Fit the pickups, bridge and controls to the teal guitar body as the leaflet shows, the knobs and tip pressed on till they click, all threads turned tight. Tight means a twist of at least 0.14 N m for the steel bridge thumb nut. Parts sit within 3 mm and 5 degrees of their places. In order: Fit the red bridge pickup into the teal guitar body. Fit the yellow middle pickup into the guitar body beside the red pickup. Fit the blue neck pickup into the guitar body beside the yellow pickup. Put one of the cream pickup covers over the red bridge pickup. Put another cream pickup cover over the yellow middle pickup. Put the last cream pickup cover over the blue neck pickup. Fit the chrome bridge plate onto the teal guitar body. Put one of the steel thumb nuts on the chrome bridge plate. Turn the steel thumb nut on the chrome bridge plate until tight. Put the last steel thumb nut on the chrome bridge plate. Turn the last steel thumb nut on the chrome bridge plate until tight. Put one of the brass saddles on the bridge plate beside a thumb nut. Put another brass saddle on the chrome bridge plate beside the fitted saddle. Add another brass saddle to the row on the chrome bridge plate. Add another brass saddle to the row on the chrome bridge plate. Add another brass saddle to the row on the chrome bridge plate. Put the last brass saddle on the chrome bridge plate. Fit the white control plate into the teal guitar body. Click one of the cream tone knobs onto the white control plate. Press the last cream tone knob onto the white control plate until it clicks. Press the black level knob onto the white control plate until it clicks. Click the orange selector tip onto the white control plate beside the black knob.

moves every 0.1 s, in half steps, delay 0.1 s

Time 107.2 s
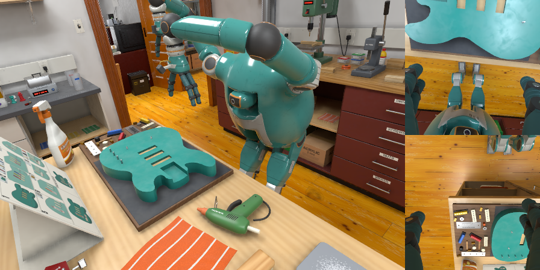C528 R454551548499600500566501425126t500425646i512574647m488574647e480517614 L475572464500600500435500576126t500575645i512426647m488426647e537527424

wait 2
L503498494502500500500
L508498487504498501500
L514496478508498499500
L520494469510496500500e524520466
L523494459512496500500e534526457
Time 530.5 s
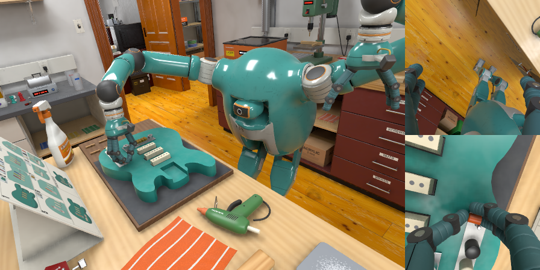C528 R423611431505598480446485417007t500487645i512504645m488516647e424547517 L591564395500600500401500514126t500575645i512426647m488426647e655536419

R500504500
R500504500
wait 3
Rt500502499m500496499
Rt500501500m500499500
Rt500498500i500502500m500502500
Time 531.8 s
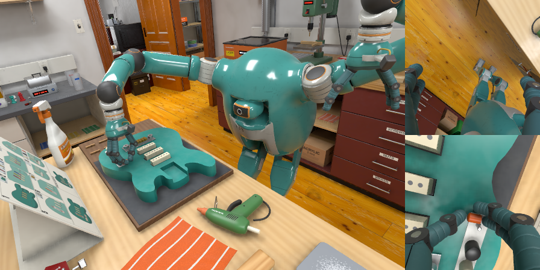C528 R423611431505598480446485417018t500482645i512511645m488522647e424547517 L591564395500600500401500514126t500575645i512426647m488426647e655536419

Rt500493501i500506501m500498500
Ri500503501
Rt500495501
R500500500
hold
Rt500497501
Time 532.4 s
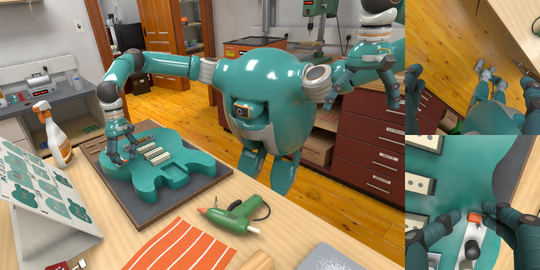C528 R423611431505598480446485417028t500475645i512520647m488521647e424547517 L591564395500600500401500514126t500575645i512426647m488426647e655536419

hold
Rt500498502
Rt500499502
hold
R500502500t500499501
R500498500i500501500
R500492500t500499500
R500482500498504500500
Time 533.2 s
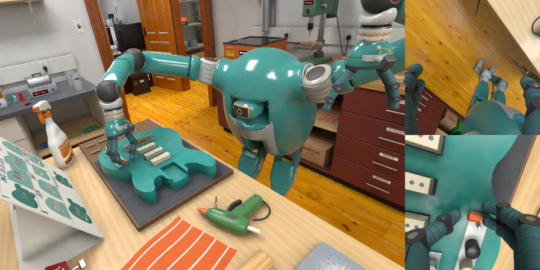C528 R423611432505598480446486417028t500475647i512520647m488521647e424547517 L591564395500600500401500514126t500575645i512426647m488426647e655536419

R500474500496508497500t500502499e503486507
R500476500495514495500e502488513
R498486500491522494500t500502499e499496520
R500496502487526492500t500503499i500499500m500499500e497498528
R500498502485528491500t500505498i500496499m500497499
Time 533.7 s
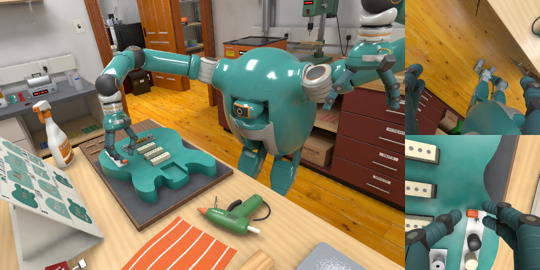C528 R423606431506596474435483426027t500477646i512521647m488521647e424545520 L591564395500600500401500514126t500575645i512426647m488426647e655535419

R500496502485528493500t500501500i500499500m500499500
R500498502485528495500t500503499i500497499m500497499
R500498500485528495500t500501501i500499500m500498500
R500498502485528495500t500501500m500499500
R500496502484526497500t500504499i500497499m500497499
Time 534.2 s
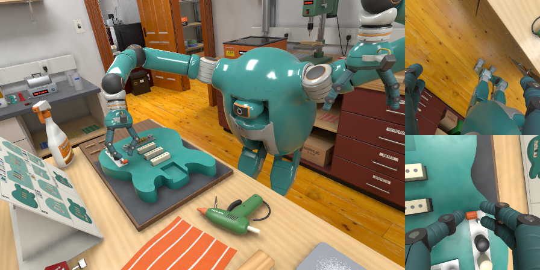C528 R423605431502591459417479449020t500481645i512518646m488518646e424545528 L591564395500600500401500514126t500575645i512426647m488426647e655535419

R500496502484526497500t500501500i500500501m500500501
R500498502484528499500t500503499i500498499m500498499
R500498500484528501500t500499500i500500501m500501500
R502496500484528501500t500499501i500501500m500500501
R502496500484528501500m500501501
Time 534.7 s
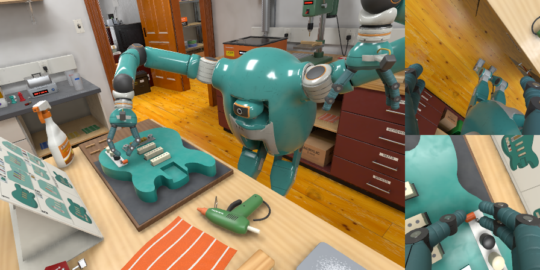C528 R423604431491584446406475476017t500483644i512517646m488517646e424545535 L591564395500600500401500514126t500575645i512426647m488426647e655535419

R500498500483528503500t500499501
R500500502483528503500
R500502502483528503500
R502504500485528506500e501496496
R502504500485528507500
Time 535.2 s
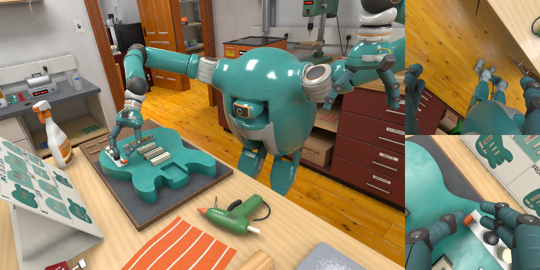C528 R423604432474574439405471505019t500482645i512518646m488518647e424545539 L591564395500600500401500514126t500575645i512426647m488426647e655535419

R502502498485528507500
R502504498486528508500
R502504498486528510500
R502506500486528510500
R504504499486528510500
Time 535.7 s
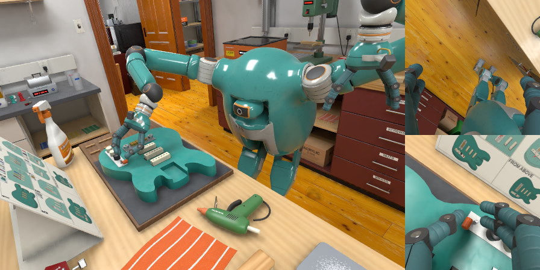C528 R423605432452563439412466534019t500482645i512518646m488518647e423547534 L591564395500600500401500514126t500575645i512426647m488426647e655536419

R504504499488528512500
R502506498490528512500
R502506498490528512500
R504504499490526512500
R504506499492520511500
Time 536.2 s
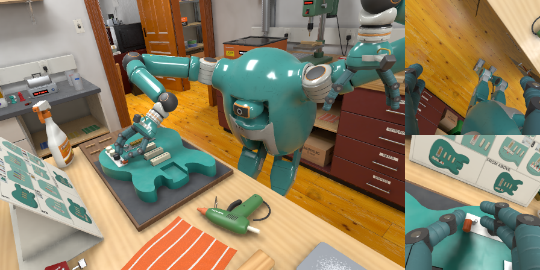C528 R423606432431551448428463559019t500482645i512518646m488518647e422551520 L591564395500600500401500514126t500575645i512426647m488426647e655536419

R502508498497512506500
R500508500500506502500
hold
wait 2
R500502500
R500506502
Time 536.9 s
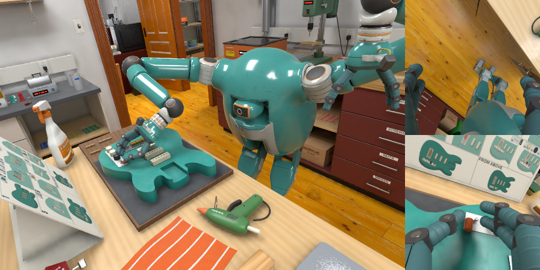C528 R423607432425547453435462566019t500482645i512518646m488518647e423553513 L591564395500600500401500514126t500575645i512426647m488426647e655536419

R500510502
R500512502
R500512502
R500512502
R500512500
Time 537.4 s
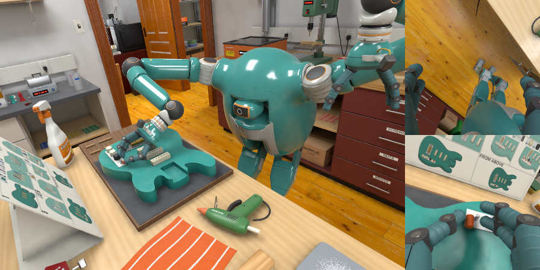C528 R423609432425547453435462566019t500482645i512518646m488517647e423555513 L591564395500600500401500514126t500575645i512426647m488426647e655536419

R500510500
R500510500e501500496
Re503494494
hold
hold
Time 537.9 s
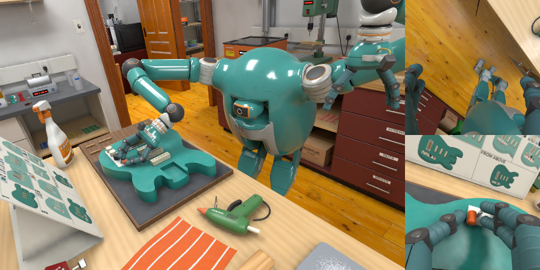C528 R423612432425547453435462566019t500482645i512518646m488518647e423555512 L591564395500600500401500514126t500575645i512426647m488426647e655535419

hold
hold
Rt500504500i500496500m500495500
hold
Rt500504500i500496500m500495500
Rt500504500i500496500m500495500
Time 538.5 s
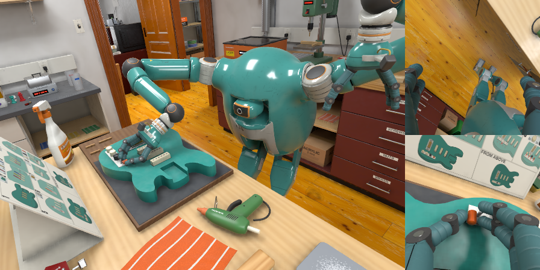C528 R423612432425547453435462566012t500485645i512515646m488514647e423555512 L591564395500600500401500514126t500575645i512426647m488426647e655535419

Rt500504500i500496500m500495500
Rt500504500i500496500m500494499
Rt500499500i500496500m500499499
Ri500496500
Ri500496500
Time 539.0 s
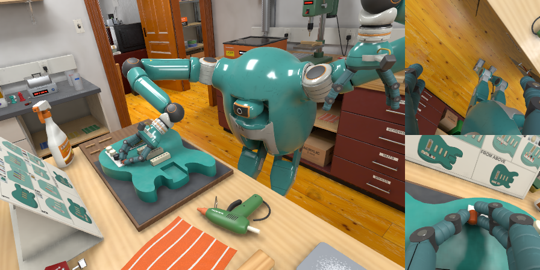C528 R423612432425547453435462566007t500487646i512510646m488512647e423555512 L591564395500600500401500514126t500575645i512426647m488426647e655535419

Ri500495500
Rt500502499i500500499m500498499
Rt500505498i500499499m500496499
Rt500504499
hold
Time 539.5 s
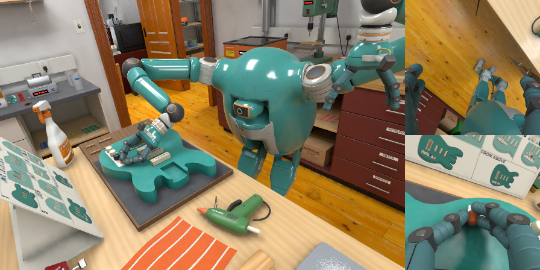C528 R423612432425547453435462566004t500488645i512506646m488512647e423555512 L591564395500600500401500514126t500575645i512426647m488426647e655535419

hold
hold
Rm500495498
hold
Rt500503499
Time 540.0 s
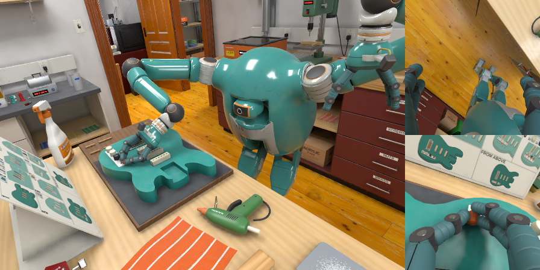C528 R423612432425547453435462566004t500488645i512506646m488512647e423555512 L591564395500600500401500514126t500575645i512426647m488426647e655535419

Ri500499500
hold
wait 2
R500498500t500503499m500494498
R500494500
R500490500t500502499m500495498
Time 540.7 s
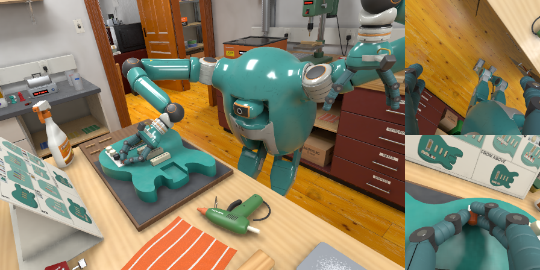C528 R423612432425547453435462566003t500489645i512505646m488512647e423555512 L591564395500600500401500514126t500575645i512426647m488426647e655535419

R500480500m500496499
R500472498502498500500
R498476500508490491500
R496486501513482482500
R496490501516478480500
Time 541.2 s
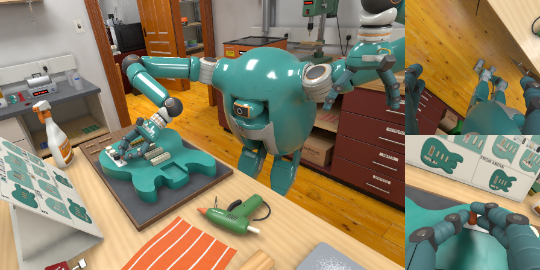C528 R423607432428550452432462562003t500488645i512505646m488512647e423552515 L591564395500600500401500514126t500575645i512426647m488426647e655535419

R496492501516476480500
R496492501518476481500
R496492499520478481500
R496492499520478481500
R498494500519478483500
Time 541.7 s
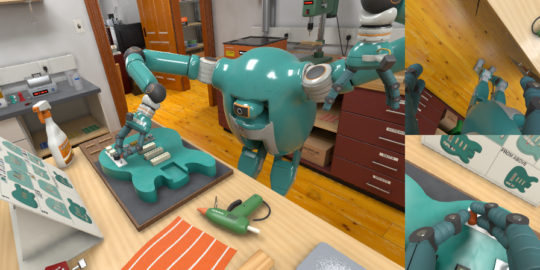C528 R422605432450569449414467540003t500488645i512505646m488512647e423546528 L591564395500600500401500514126t500575645i512426647m488426647e655535419

R498494500521478485500
R496494499523476486500
R494494499523476486500
R496494499522478488500
R496496497524478490500
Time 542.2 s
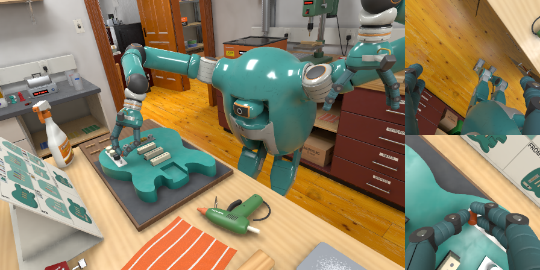C528 R422603432471585455404475514003t500488645i512505646m488512647e424544530 L591564395500600500401500514126t500575645i512426647m488426647e655535419

R496496497526476490500
R496498497526476492500
R494500497526476492500e507490461
R494502497525478494500
R494500497525478496500
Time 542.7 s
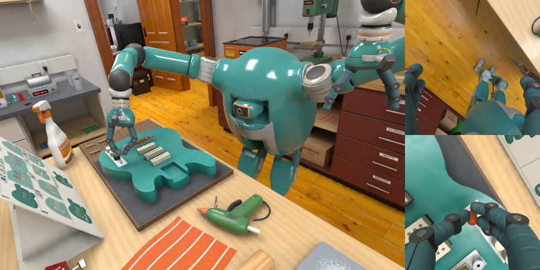C528 R421603432487595472402483488003t500488645i512505646m488512647e425542522 L591564395500600500401500514126t500575645i512426647m488426647e655535419

R496502497525478498500
R498504498527478499500
R498504498526478500500
R496504497526478500500
R496504497526478502500
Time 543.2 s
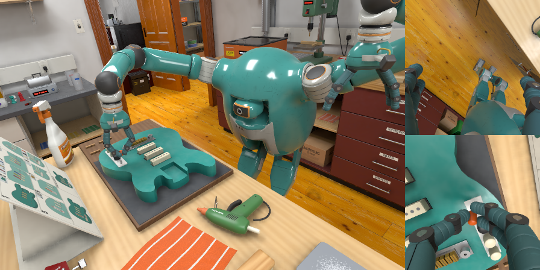C528 R420603432492600494407491464003t500488645i512505646m488512647e427542509 L591564395500600500401500514126t500575645i512426647m488426647e655535419

R498504498526476504500
R499504496525476506500
R501504496525478506500
R500504498525478508500t500502500m500495498
R500506498523478510500
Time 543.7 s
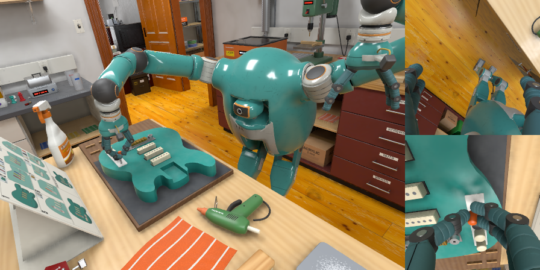C528 R419605431487598516418499443003t500488645i512505646m488512647e432543495 L591564395500600500401500514126t500575645i512426647m488426647e655535419

R500506498523478510500
R500504498522478512500
R502506498518480511500
R502506498515484509500
R500506498511490506500
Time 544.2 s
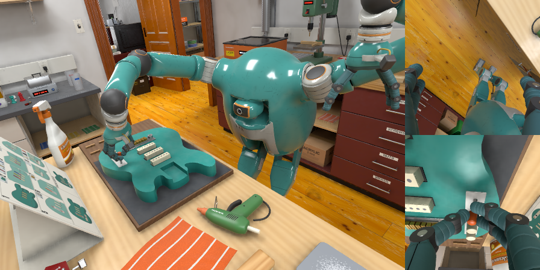C528 R419606431473591531431504428004t500488646i512505646m488511647e437544486 L591564395500600500401500514126t500575645i512426647m488426647e655535419

R500506498507494505500
hold
R502502500500498500500
hold
R500500500
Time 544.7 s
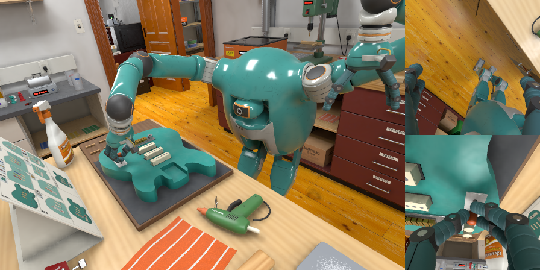C528 R419607431467588535435506424004t500488646i512505646m488511647e439545484 L591564395500600500401500514126t500575645i512426647m488426647e655535419

hold
hold
R498502500501500494500
R498504498502500488500
R499506496504500487500
R499506496504500487500
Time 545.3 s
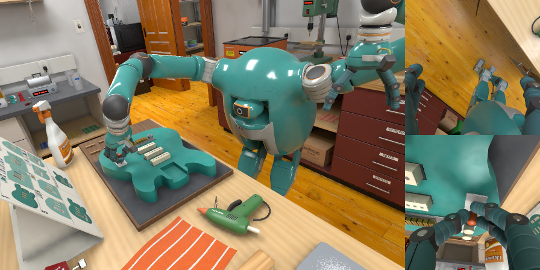C528 R419608431473589536436511424004t500488646i512505646m488511647e439546483 L591564395500600500401500514126t500575645i512426647m488426647e655535419

hold
hold
hold
hold
R498502498
hold
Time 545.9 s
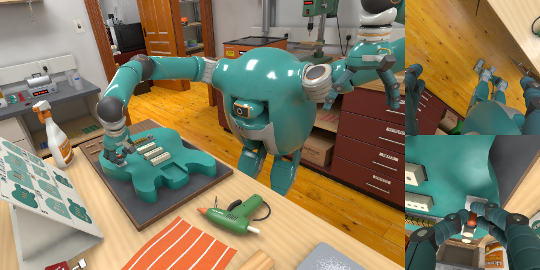C528 R419608430477590537437515424004t500488646i512505646m488511647e439548482 L591564395500600500401500514126t500575645i512426647m488426647e655535419

R500504500
R500504500
R500506500
hold
hold
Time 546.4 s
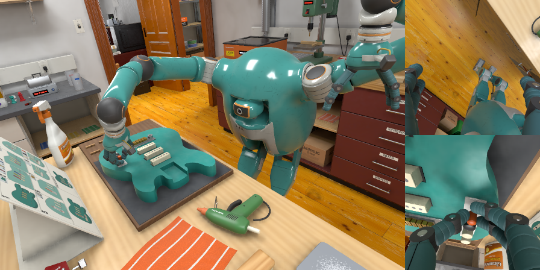C528 R419609430477590537437515424004t500488646i512505646m488511647e439548481 L591564395500600500401500514126t500575645i512426647m488426647e655535419

R500502500
hold
R500502500500500498500
hold
hold
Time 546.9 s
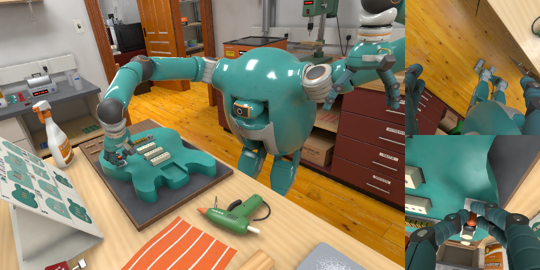C528 R419610430477590537437515424003t500488646i512505646m488511646e439548481 L591564395500600500401500514126t500575645i512426647m488426647e655535419

hold
R498502502
Rt500503498m500497499
hold
R500504500
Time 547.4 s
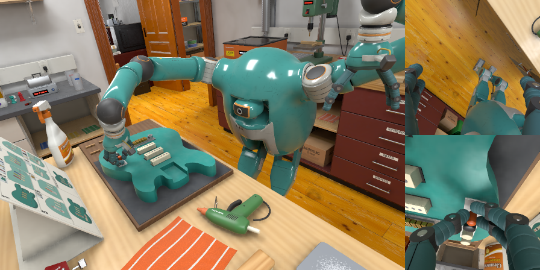C528 R419610430477590537437515424003t500488646i512505646m488511646e439549481 L591564395500600500401500514126t500575645i512426647m488426647e655535419

hold
R500504500
Rt500504499m500496499
Ri500499500
Rt500505498i500498499m500495498
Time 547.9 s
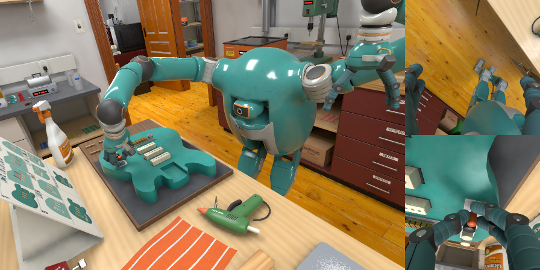C528 R419610430477590537437515424003t500488645i512505646m488511646e439549481 L591564395500600500401500514126t500575645i512426647m488426647e655535419

Rt500505498m500493497
Rt500506498i500498499
hold
hold
R500500502
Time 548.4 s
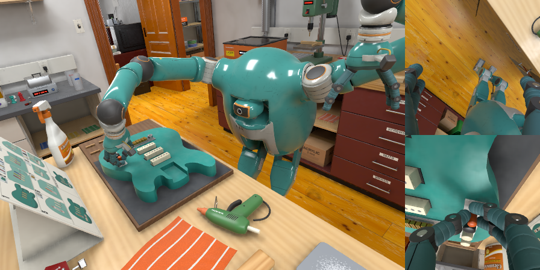C528 R419610430477590537437515424001t500489645i512503645m488511646e439549481 L591564395500600500401500514126t500575645i512426647m488426647e655535419

hold
Rt500504499
Rt500501500i500502501m500495499
Ri500503501
Rm500496499
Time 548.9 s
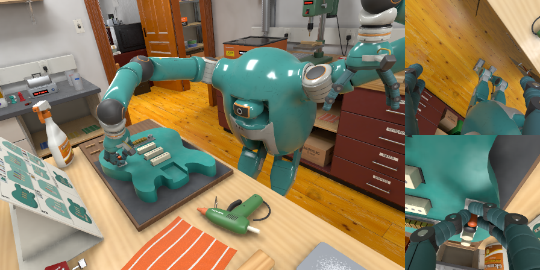C528 R419610430477590537437515424001t500489645i512503645m488511646e439549482 L591564395500600500401500514126t500575645i512426647m488426647e655535419

Rm500495498
Rt500503499i500499500
Rt500502499i500501500m500496498
hold
Rt500503499i500499500m500495498
Rt500504498i500498499m500494498
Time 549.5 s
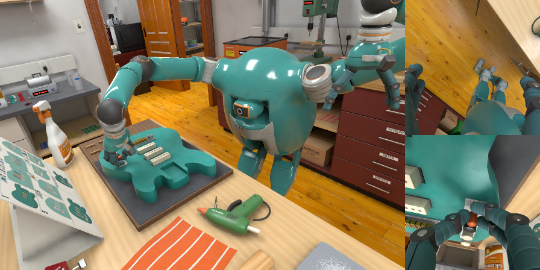C528 R419610430477590537437515424003t500489645i512506645m488511646e439549482 L591564395500600500401500514126t500575645i512426647m488426647e655535419

R500502502t500505498
hold
Rm500493498
R500502500i500499500
R500504500t500506498i500498500m500491497
R500506500t500507497i500497499
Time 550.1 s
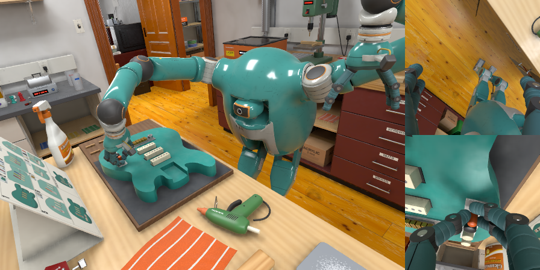C528 R419610430477590537437515424001t500489645i512504645m488511647e439549482 L591564395500600500401500514126t500575645i512426647m488426647e655535419

R500506500t500509497i500496499m500490496
Rt500510496i500496498m500488495
Ri500496498m500487495
Rt500510495
Rt500511495i500496498m500486494
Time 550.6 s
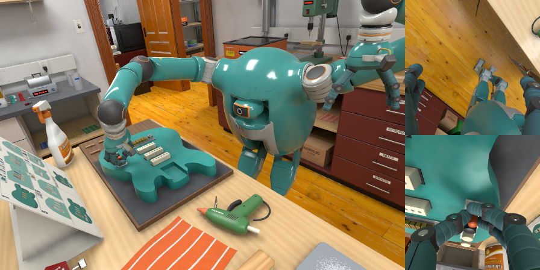C528 R419611430477590537437515424000t500490645i512500644m488511646e439549482 L591564395500600500401500514126t500575645i512426647m488426647e655535419

hold
hold
R498504502t500514493i500494497m500483492
Rt500515493m500482492
R498506502i500494497
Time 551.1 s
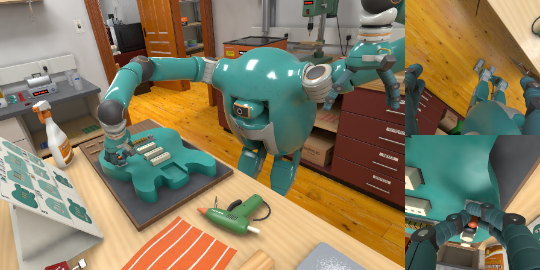C528 R419611430477590537437515424000t500491644i512499643m488511646e439549482 L591564395500600500401500514126t500575645i512426647m488426647e655535419

hold
R498508502
hold
R498506500
hold
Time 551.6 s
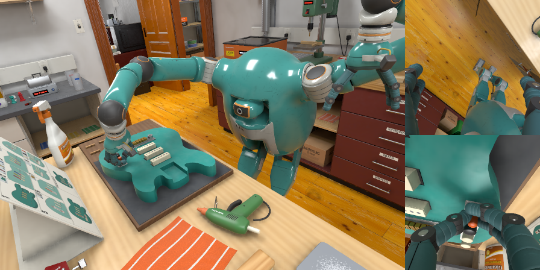C528 R419611430477590537437515424000t500491644i512499643m488511646e439549482 L591564395500600500401500514126t500575645i512426647m488426647e655535419

hold
R500506502t500516492i500494496m500481491
R500508502t500517491i500493496m500480491
R500508500
R500510500
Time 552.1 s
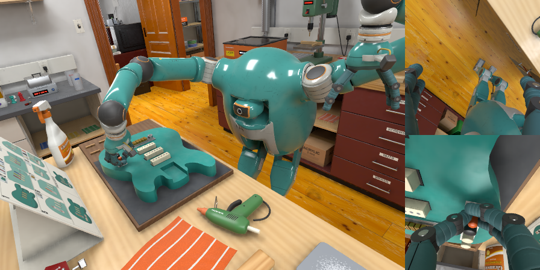C528 R419612431477590537437515424000t500491644i512498642m488511646e439549482 L591564395500600500401500514126t500575645i512426647m488426647e655535419

hold
hold
hold
R498506500t500514493i500495497m500482492
R500504500t500512495i500496499m500484493
R500502500i500497499
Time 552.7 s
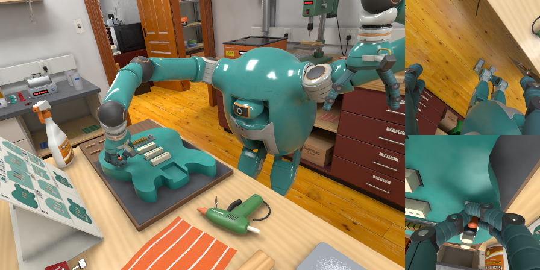C528 R419612430477590537437515424000t500491644i512498642m488511646e439549482 L591564395500600500401500514126t500575645i512426647m488426647e655535419

R500500500t500510496i500498499m500485494
Rm500486494
Rt500510496i500498499m500485494
Ri500498499
Rt500509496
hold
Ri500499499m500486494
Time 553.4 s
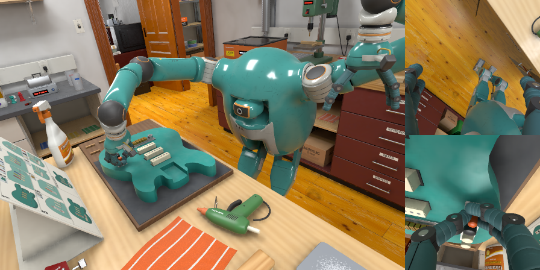C528 R419611430477590537437515424000t500491645i512499643m488511647e439549482 L591564395500600500401500514126t500575645i512426647m488426647e655535419

Rt500507497m500489495
R500500500t500502499i500499500m500496499
R500498500t500499500i500501500m500501500
R500498500t500498500i500502500m500502500
R500496500t500497500i500504500m500503500
Rt500496500i500505501m500504500
R500496500t500491500i500514502m500508499
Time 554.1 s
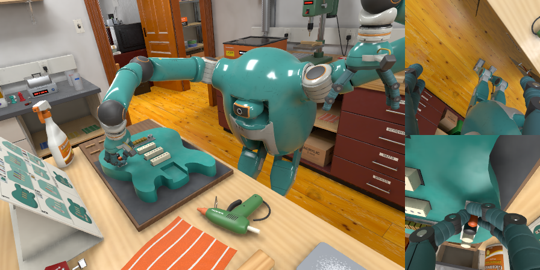C528 R419611430477590537437515424002t500488645i512501643m488514647e439549482 L591564395500600500401500514126t500575645i512426647m488426647e655535419

Rt500493500i500514502m500505499
Ri500513502m500502500
R498494500
R498486500i500504501
R500482502492500497500
